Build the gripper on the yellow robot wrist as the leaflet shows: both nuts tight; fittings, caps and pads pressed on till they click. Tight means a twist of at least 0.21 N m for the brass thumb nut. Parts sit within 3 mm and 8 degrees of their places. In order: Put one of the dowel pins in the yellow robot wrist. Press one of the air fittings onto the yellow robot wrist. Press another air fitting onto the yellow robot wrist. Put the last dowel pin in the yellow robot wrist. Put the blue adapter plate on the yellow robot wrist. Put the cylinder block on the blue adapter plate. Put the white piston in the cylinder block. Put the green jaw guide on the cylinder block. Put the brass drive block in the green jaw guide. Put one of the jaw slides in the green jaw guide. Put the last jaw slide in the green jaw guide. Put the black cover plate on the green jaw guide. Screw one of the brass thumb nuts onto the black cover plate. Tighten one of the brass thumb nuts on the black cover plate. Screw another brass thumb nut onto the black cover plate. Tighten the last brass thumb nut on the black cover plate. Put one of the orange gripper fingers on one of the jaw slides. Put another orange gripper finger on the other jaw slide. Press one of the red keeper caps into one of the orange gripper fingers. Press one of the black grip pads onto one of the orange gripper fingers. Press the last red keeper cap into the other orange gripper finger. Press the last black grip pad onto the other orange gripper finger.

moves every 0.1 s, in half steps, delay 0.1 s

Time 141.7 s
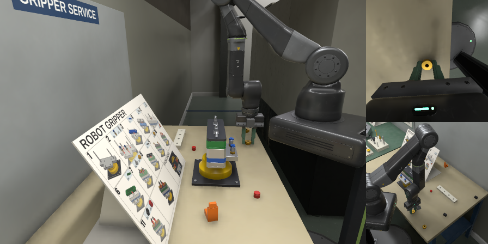C518 R567602478500600500599500484027e540453484

hold
hold
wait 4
R504500498
hold
hold
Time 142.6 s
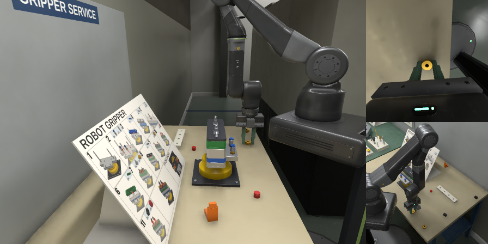C518 R567602477500600500599500484027e540454484

R501500499
hold
R501498499
R503486497
R501472496
R493460490501494501500
R485452484503488500500
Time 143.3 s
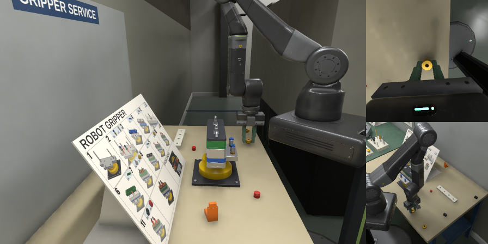C518 R567599477500600499599500484027e540450480

R478450480503486500500
R471450473501484501500
R469450469500482500500
R466446466500480500500
R456438459501474501500
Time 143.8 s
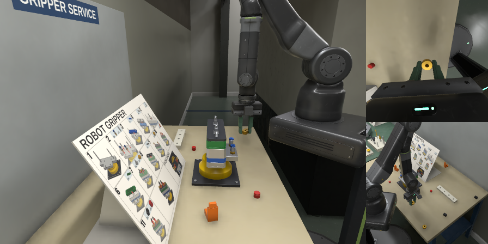C518 R560586471500600500600500498027e547437457

R450434454500470500500
R449434452500470500500
R447434451499470501500
R447434451499468501500
R445436451499468499500
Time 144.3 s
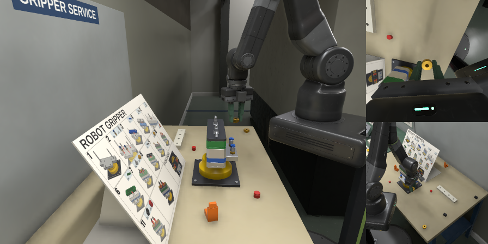C518 R546568458500600501597500526027e569421443

R445438451499472499500
R443444450500474500500
R444458448499476501500
R452478455499482501500
R468506473500490500500
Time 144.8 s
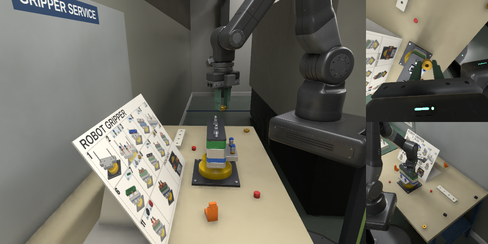C518 R531553444500600500586500551027e581416437

R484522488
hold
R501502501
hold
hold
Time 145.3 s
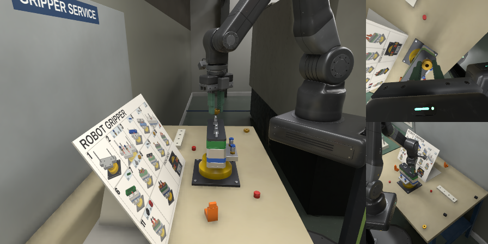C518 R526555440500600500584500554027e576418435

hold
hold
R501498501
R500498503
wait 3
R501502501
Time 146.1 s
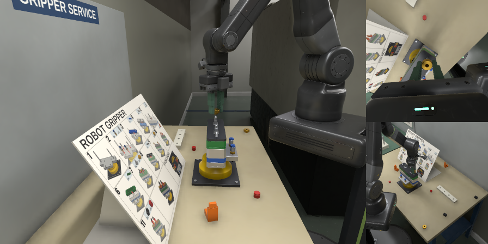C518 R526555440500600500584500554027e576418435

R501508501
R501510501
R501510501
R503510503
R503510503
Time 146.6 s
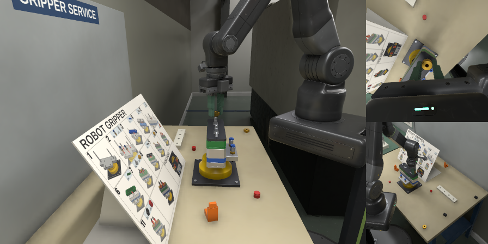C518 R526557440500600500584500554027e574419435

R501510501
R501510499
R503510500
R501498501
hold
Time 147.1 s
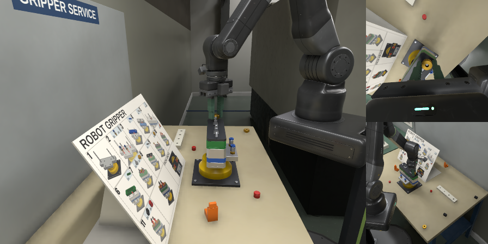C518 R526560440500600501584500554027e571421434

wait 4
R503498500500508500500
R503500500497546500500
R503500500497586500500
R501500501500604500500
R501502501500606500500
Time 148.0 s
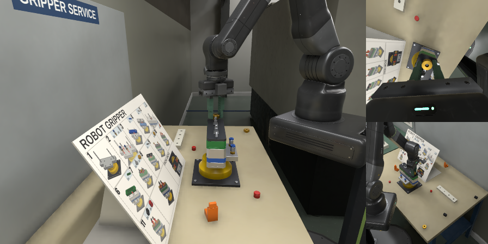C518 R526560440500600500597500523027e571421434

R501502501500606500500
R501502501500606500500
R501502501500606500500
R501502501500608500500
R501502501500608500500
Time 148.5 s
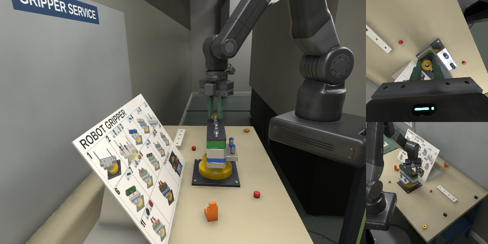C518 R525560440500600500570500429027e571421434

R501502501500608500500
R503502500500606500500
R503502500500606500500
R503502500500608500500
R503502500500608500500
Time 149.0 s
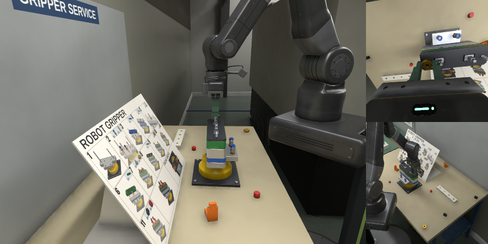C518 R525560440500600500475500403027e571421434

R503502500500606500500
R503502500500606500500
R503502500500608500500
R503502500500608500500
R503502500500608500500
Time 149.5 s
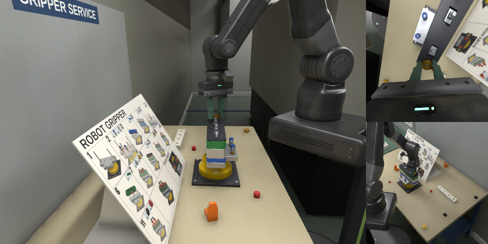C518 R525560440500600500404500472027e571421434

R503502500500606500500
R503502500500606500500
R503502500499604501500
R503502500499586501500
R503502500500562500510
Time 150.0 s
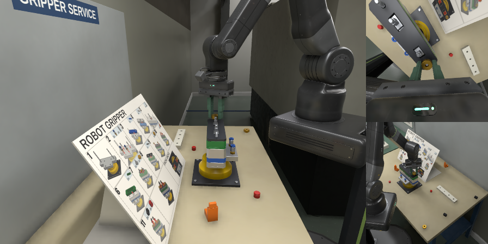C518 R526560440500600500426500567027e571421434

R503502500500534500505
R503502500500512500500
R501500501
R501498501500492500500
R501498501500454500500
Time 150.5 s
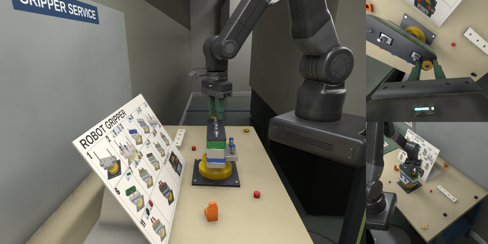C518 R526560440500600500449500586032e571421434

R500498500500414500500
R500498500500398500500
R501498501500396500500
R501498501500396500500
R501500501500396500500
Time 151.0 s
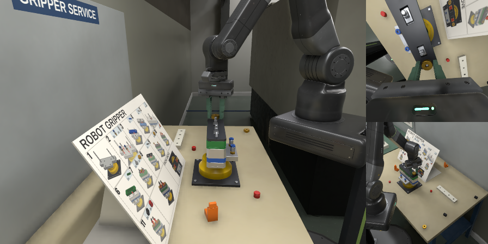C518 R525560440500600500404500529032e571421434

R501500501500394500500
R501500501500394500500
R501498501500396500500
R503498500500396500500
R503500500500396500500
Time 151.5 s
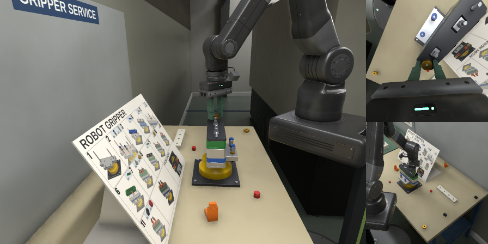C518 R525560440500600500425500434032e571421434

R501500501500396500500
R501498501500394500500
R501498501500394500500
R501500501500396500500
R501500501500396500500
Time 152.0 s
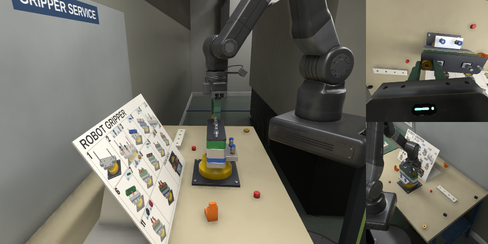C518 R526560440500600500516500401032e571421434

R501500501500394500500
R501498501500394500500
R501498501500396500500
R501500501500396500500
R501500501501396501500
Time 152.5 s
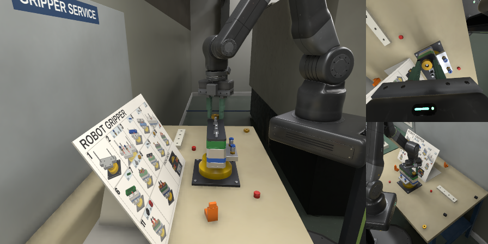C518 R526560440500600500592500461032e571421434

R500498500501396501500
R503498500500394500500
R503500500500394500500
R501500501500396500500
R501500501500396500500
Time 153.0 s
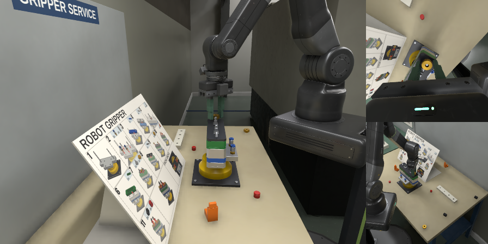C518 R526560440500600500582500557032e571421434

R501498501500396500500
R501498501500402500468
R501500501499436501500
R501500501499472501500
R501498501500492500500
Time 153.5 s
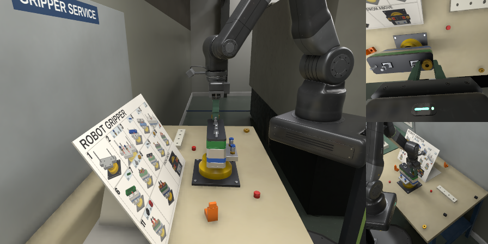C518 R525560440500600500509500600032e571421434

hold
R501498501500500500500
hold
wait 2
R503498500500544500500
R503498500500588500500
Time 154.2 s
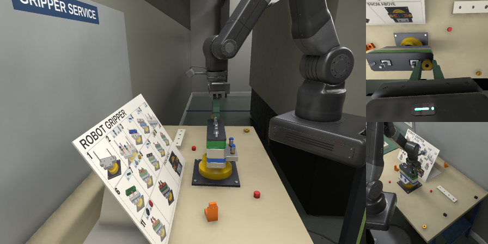C518 R525560440500600500510500600026e571421434

R501498501500600500500
R501498501500600500500
R501498501500602500500
R501498501500602500500
R503498500500602500500
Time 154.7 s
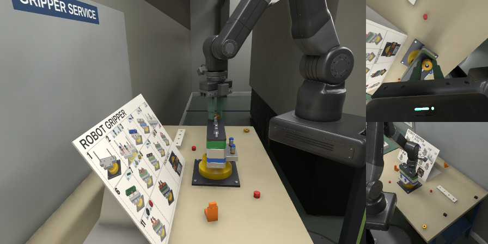C518 R525560440500600500587500549026e571421434

R503498500500602500500
R503498500500602500500
R501498501499602501500
R501498501499602501500
R501498501500602500500
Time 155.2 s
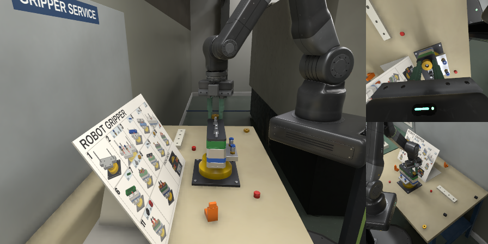C518 R525560440500600500589500454026e571421434

R501498501500602500500
R501498501500602500500
R501498501500602500500
R501498501499600501500
R501498501499600501500
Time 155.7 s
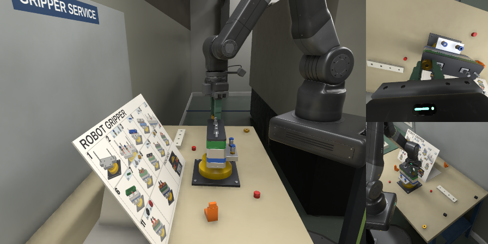C518 R525560440500600500512500401026e571421434

R501500501500602500500
R501500501499602499500
R501500501500602500500
R501500501500602500500
R501500501499602501500
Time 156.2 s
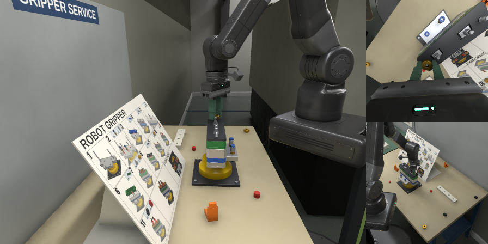C518 R525560440500600500424500435026e571421434

R501500501500602500500
R501500501500602500500
R501500501499602501500
R501500501500602500500
R501500501500602500500
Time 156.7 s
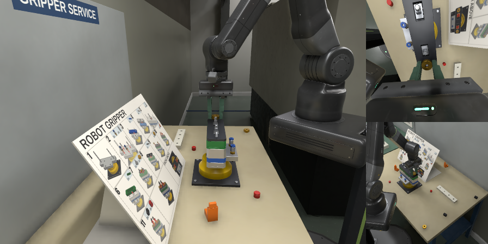C518 R525560440500600500404500527026e571421434

R501500501500598500500
R501500501500582500500
R501500501500562500510
R501500501500534500506
hold
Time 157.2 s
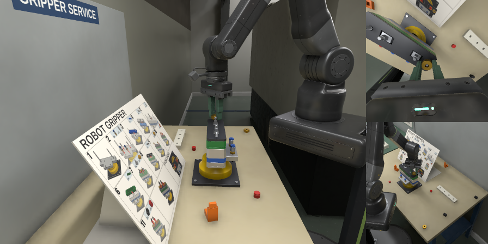C518 R525560440500600500449500586026e571421434

R501498501500502500500
R501498501500494500500
R503500500500454500500
R503500500500414500500
R501498501500398500500
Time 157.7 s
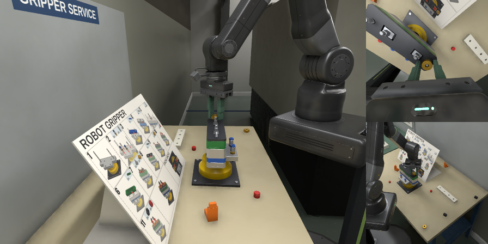C518 R526560440500600500431500572032e571421434

R501498501500396500500
R501500501499396501500
R501500501499396501500
R501498501500394500500
R501498501500394500500
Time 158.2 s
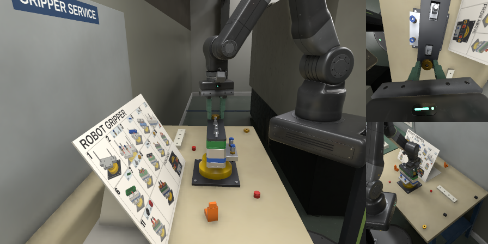C518 R526560440500600500402500481032e571421434

R500500500500396500500
R501500501500396500500
R503500500500394500500
R503498500500396500500
R501498501501396501500
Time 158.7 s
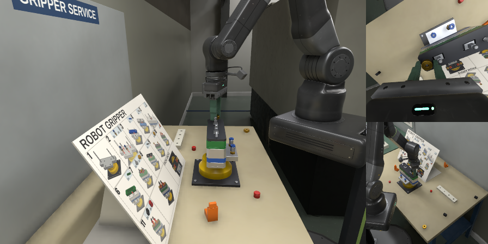C518 R526560440500600500465500406032e571421434

R501500501501394501500
R501500501500394500500
R501498501500396500500
R501498501500396500500
R503500500500396500500
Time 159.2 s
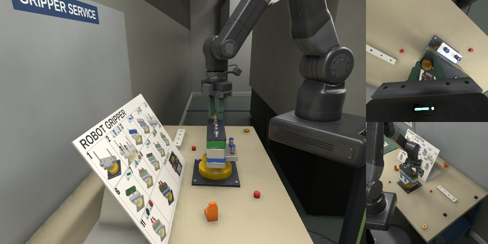C518 R526560440500600500560500420032e571421434

R501500501500396500500
R501500501500394500500
R501498501500394500500
R501498501500396500500
R501500501501396501500
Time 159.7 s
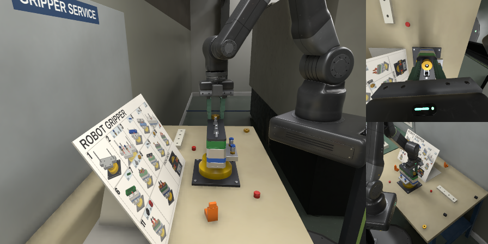C518 R526560440500600500600500509032e571421434

R501500501500396503500
R503498500500396500500
R501498501500396500500
R500500500500394500500
R501500501500402500468
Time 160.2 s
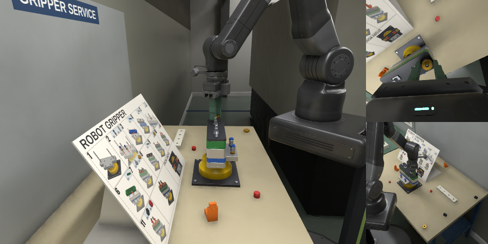C518 R525560440500600500546500589032e571421434

R501498501500436500500
R501498501500472500500
hold
hold
hold
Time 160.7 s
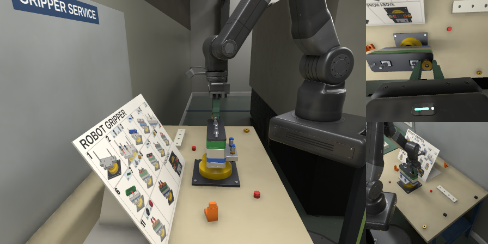C518 R525560440500600500507500600026e571421434

hold
R503500500500542500500
R503500500500586500500
R503500500499600501500
R503500500500602500500
R503500500500602500500
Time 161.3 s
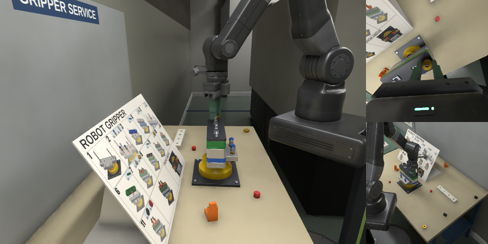C518 R525560440500600500563500578026e571421434

R503500500499602501500
R503500500500602500500
R503500500500602500500
R503500500499602501500
R503500500499600501500
